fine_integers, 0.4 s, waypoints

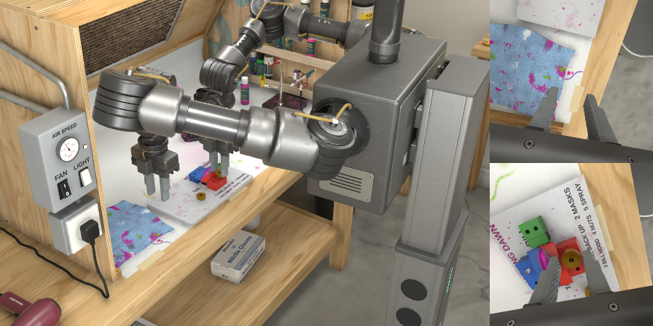R 487 -29 62, 0 1 -100, -97 26 0, 30. L 493 240 145, 0 0 -100, -99 10 0, 35. Base. Camera -316 1232 1025, 42 -73 -53, -87 -49 -1
48692,-2948,6170,-19082,24876,47,3045,49301,24034,14503,21008,-23340,52,3523,0,0,0

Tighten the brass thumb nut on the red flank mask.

48677,-2980,6620,-28823,12491,-12,3045,49295,24025,14508,21009,-23341,54,3523,-4,0,1
